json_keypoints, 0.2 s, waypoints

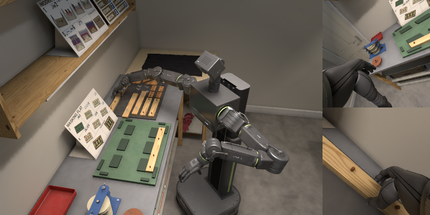R 412 -774 26, 0 1 -100, 77 -64 -1, 38, tips 13 14 105, 20 64 105, 5 64 105, -9 34 48, -17 32 45. L 421 330 225, 0 0 -100, -96 26 0, 81, tips 13 10 103, 18 -89 104, 3 -90 105, -11 -90 102, -24 -88 86. Base. Camera 896 991 1243, -36 -72 -60, -88 47 -3
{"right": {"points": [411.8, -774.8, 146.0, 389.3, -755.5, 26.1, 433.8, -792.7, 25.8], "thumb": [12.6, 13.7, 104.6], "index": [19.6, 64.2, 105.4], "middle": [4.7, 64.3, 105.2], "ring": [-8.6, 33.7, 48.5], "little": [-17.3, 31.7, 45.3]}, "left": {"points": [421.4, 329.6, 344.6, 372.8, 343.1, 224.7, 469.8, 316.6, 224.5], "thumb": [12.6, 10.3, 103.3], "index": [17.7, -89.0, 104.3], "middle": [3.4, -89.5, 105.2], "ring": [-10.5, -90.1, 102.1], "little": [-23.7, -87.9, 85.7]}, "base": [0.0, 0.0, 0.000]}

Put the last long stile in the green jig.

{"right": {"points": [411.1, -774.4, 155.8, 394.3, -759.9, 35.9, 427.4, -787.7, 35.7], "thumb": [15.9, 48.5, 93.3], "index": [18.1, 46.5, 101.5], "middle": [4.2, 46.6, 99.2], "ring": [-8.4, 33.9, 48.6], "little": [-16.7, 31.6, 45.6]}, "left": {"points": [421.3, 329.8, 344.6, 372.6, 343.2, 224.7, 469.7, 316.8, 224.6]}, "base": [0.0, -0.1, 0.000]}
